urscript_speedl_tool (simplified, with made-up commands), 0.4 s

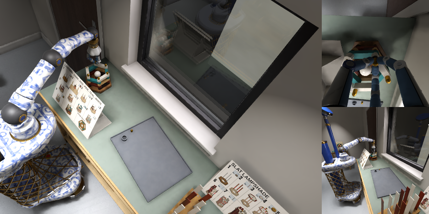R -280 1267 1166, 0 100 1, 97 0 26, 11, tips 0 -13 146, 11 6 146, -12 7 146. Base. Camera 1423, 13 83 54, 99 -15 0

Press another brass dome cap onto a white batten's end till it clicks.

speedl(in_tool([-0.002, 0.000, 0.016, 0.00, 0.00, 0.00]), a=5)
rq_move(255)
set_thumb([0.000, 0.009, -0.006])
set_index([-0.008, -0.005, -0.008])
set_middle([0.011, -0.006, -0.009])
set_base([0.000, 0.000, 0.000])
